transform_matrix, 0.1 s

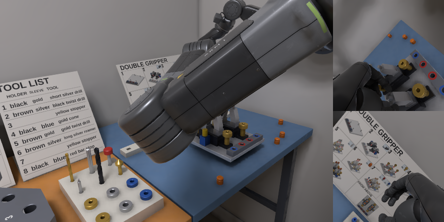R 654 -16 252, 0 0 -100, 90 43 0, 20, tips 15 29 124, 24 64 126, 6 65 125, -10 41 66, -21 39 59. L 397 127 142, 16 4 -99, -22 98 0, 14, tips 15 -26 124, 15 -67 126, 6 -43 72, -10 -41 66, -21 -39 59. Base. Camera -157 584 425, 84 -42 -36, -46 -89 -4
right matrix: -0.431 0.902 0.004 0.654 0.902 0.431 -0.003 -0.016 -0.005 0.003 -1.000 0.252; gripper: 0.020; thumb: 0.015 0.029 0.124; index: 0.024 0.064 0.126; middle: 0.006 0.065 0.125; ring: -0.010 0.041 0.066; little: -0.021 0.039 0.059
left matrix: -0.963 -0.218 0.159 0.397 -0.214 0.976 0.040 0.127 -0.164 0.005 -0.986 0.142; gripper: 0.014; thumb: 0.015 -0.026 0.124; index: 0.015 -0.067 0.126; middle: 0.006 -0.043 0.072; ring: -0.010 -0.041 0.066; little: -0.021 -0.039 0.059
base: 0.000 0.000 0.000

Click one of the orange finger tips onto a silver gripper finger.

right matrix: -0.432 0.902 0.005 0.654 0.902 0.432 -0.002 -0.016 -0.004 0.003 -1.000 0.252; gripper: 0.021; middle: 0.006 0.064 0.125; ring: -0.010 0.041 0.065; little: -0.021 0.039 0.060
left matrix: -0.964 -0.218 0.153 0.396 -0.214 0.976 0.042 0.133 -0.159 0.008 -0.987 0.178; index: 0.014 -0.066 0.126; middle: 0.006 -0.043 0.074; ring: -0.010 -0.040 0.066
